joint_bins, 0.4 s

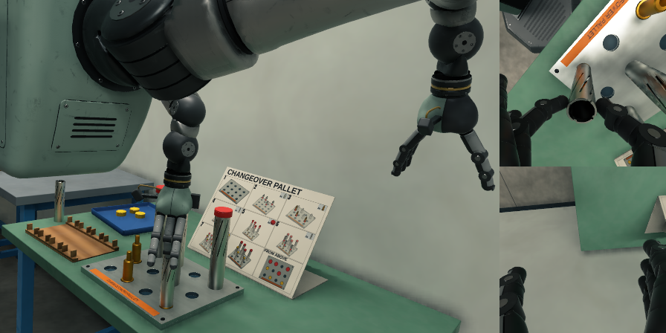R joints 143 64 -133 105 -74 10 37, 562 -426 425, 35 0 -94, 1 100 0, 126, tips 0 -75 145, 23 74 147, 0 74 147, -23 74 147. L joints 97 16 -119 122 -63 -8 52, 358 54 158, -1 -1 -100, 77 63 -2, 30, tips 0 24 144, 23 -87 141, 0 -24 146, -23 -79 144. Torso joints 877. Base. Camera -223 -625 524, 76 62 -18, 65 -75 12

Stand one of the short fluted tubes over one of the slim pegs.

128 128 128 128 128 128 128 255 128 128 128 128 128 128 128 128 128 128 128 128 148 134 146 143 116 151 140 91 128 134 128 128 119 121 128 121 128 128 116 121 128 128 128 128
